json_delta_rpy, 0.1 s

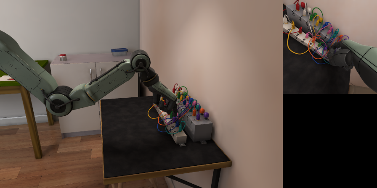R 727 -102 99, -14 1 -99, 99 -7 -14, 0, tips 41 94 113, 37 132 145, 7 48 77, -13 45 71. Base. Camera 443 -872 529, 24 90 -38, 97 -25 0

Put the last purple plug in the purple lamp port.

{"arm": {"position": {"x": -0.3, "y": 0.1, "z": -5.6}}}
